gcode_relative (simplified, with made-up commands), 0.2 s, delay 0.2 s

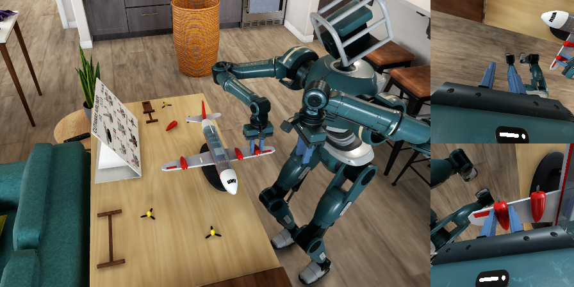R 321 -94 124, 0 1 -100, 97 -26 0, 26. L 404 230 377, 1 0 -100, -26 -96 0, 29. Base. Camera 1022 782 1069, -39 -67 -64, -87 50 1

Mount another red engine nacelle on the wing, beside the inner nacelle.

T1 G91 G1 X0.0 Y0.0 Z-2.6 A0.0 B0.0 C0.0 S14.6
